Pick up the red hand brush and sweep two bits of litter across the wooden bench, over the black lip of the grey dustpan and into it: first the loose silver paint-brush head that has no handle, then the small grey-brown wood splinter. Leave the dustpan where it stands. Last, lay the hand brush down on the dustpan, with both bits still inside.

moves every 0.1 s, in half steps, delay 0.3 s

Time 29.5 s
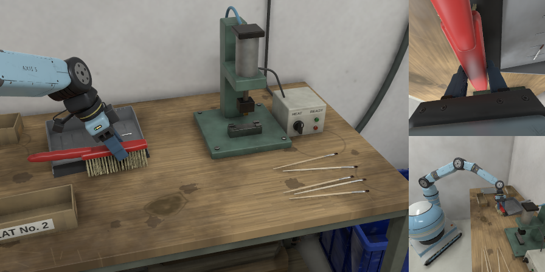C531 R441652479539591512471500596040e388560373

R485498534502496499500
R485500534503494501500
R484500532504494503500
R482500533505494502500
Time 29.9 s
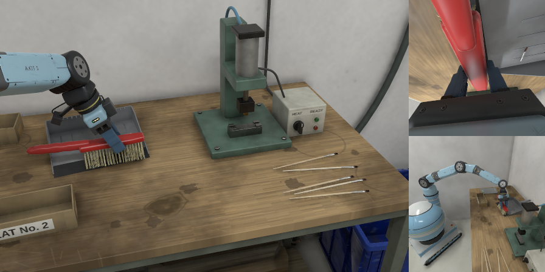C531 R438651487539591512470500595040e389568376

R482502533507494501500
R483502535507494501500
R485500534508494503500
R485500534508494503500
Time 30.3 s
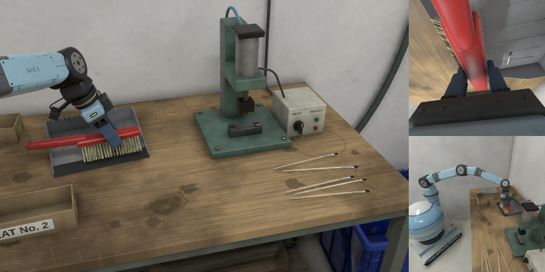C531 R435651492537591515466498594040e390575378

R485498529505494502500
R492492511500496500500
R500482491495498498500
R501472484491498495500
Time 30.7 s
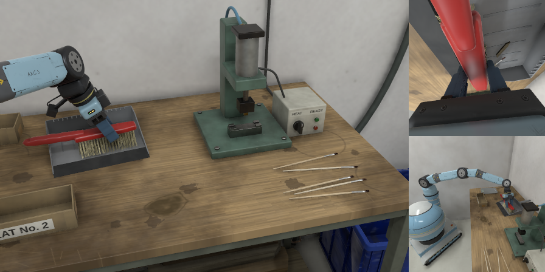C531 R432651500535591521462493592040e391582379

R498468487489500496500
R497476493
hold
hold
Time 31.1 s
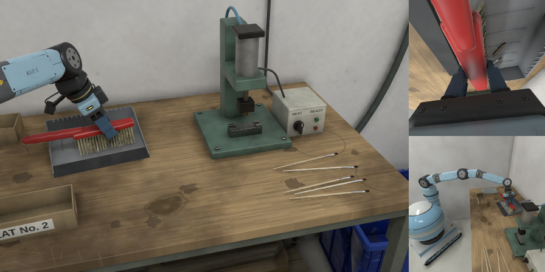C531 R431647498537591517460499592040e391582379

hold
R500508500498500501500
R500520500
R502524499
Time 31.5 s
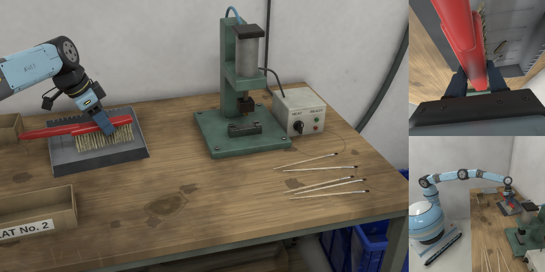C531 R431646498537591516461500592040e391582379

R499514498
R500506500
R500500500
hold
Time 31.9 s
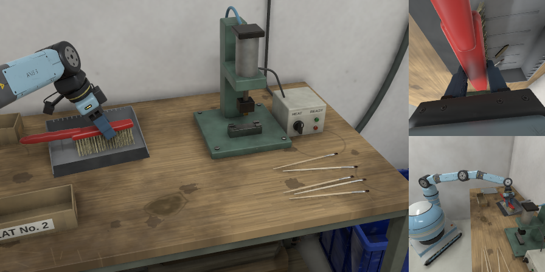C531 R431651498537592515461500592040e391585380

hold
R502500499500500500528
hold
hold
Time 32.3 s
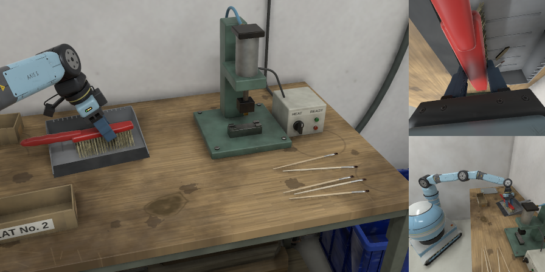C531 R431651498537592516461500592040e391586380

R500498500
hold
hold
R499494498
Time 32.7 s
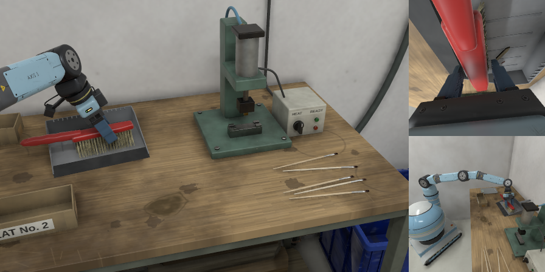C531 R431651498537592516461500592068e391586380

R496482497
R491466495
R486448494
R482436491
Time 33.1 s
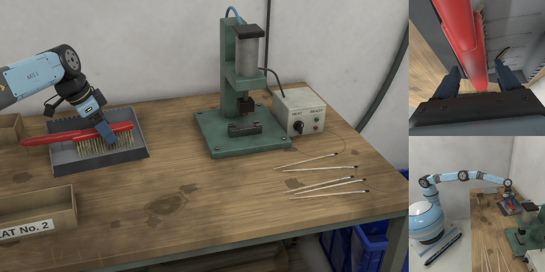C531 R430650498537592516461500592068e391585380

R477418489
R474406488500500500526
R473400486
R476408487
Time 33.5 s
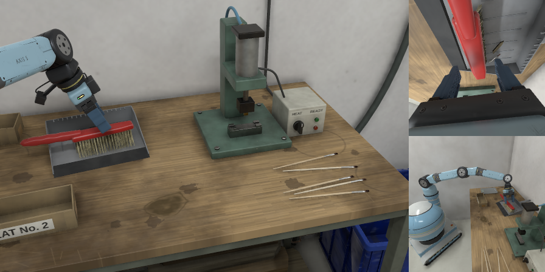C531 R427638496537592516461500592068e388574378

R480426492
R488450494
R496476495
R499490498
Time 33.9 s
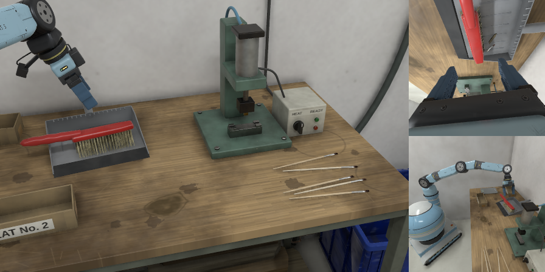C531 R421618494537591516461500592094e385564375

R500498500
hold
hold
hold
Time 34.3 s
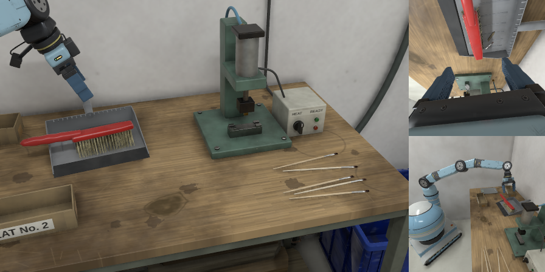C531 R421616494537592516461500592094e384563374

hold
hold
hold
hold
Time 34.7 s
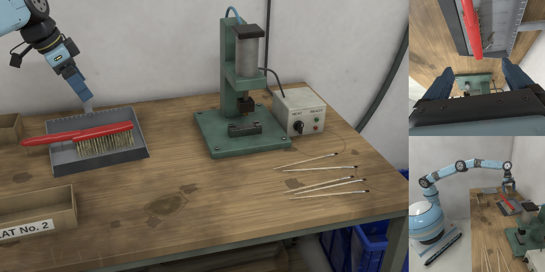C531 R421616494537592516461500592094e384563374

hold
hold
hold
hold
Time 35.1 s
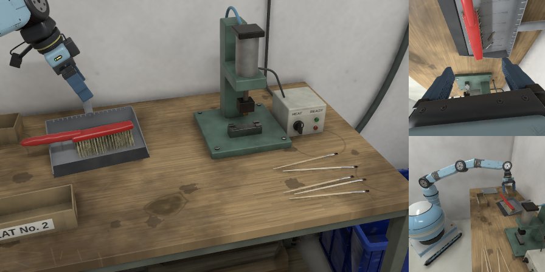C531 R421616494537592516461500592094e384563374

done
